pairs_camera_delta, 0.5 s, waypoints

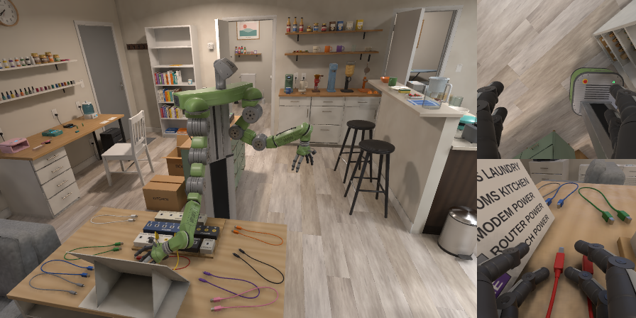R -481 493 1262, -89 45 9, -12 -42 90, 56, tips 18 -41 147, 18 31 150, -18 18 147, -18 -18 147. L 422 46 1728, 3 90 43, -79 29 -54, 126, tips 18 74 147, 18 -74 147, -18 -74 147, -18 74 147. Base. Camera 1775, -4 -90 -43

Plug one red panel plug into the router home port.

R: position x=+0 y=+2 z=+2 rotation rx=+0.0 ry=+0.0 rz=-0.1 grip=-1 thumb thumb_x=+0 thumb_y=-1 thumb_z=+0 index index_x=+0 index_y=+0 index_z=+0 middle middle_x=+0 middle_y=-4 middle_z=+1 ring ring_x=+0 ring_y=+4 ring_z=+0 | L: position x=+0 y=+0 z=+0 rotation rx=-0.1 ry=+0.0 rz=+0.0 | base forward=+0 left=+0 turn_left=+0.0
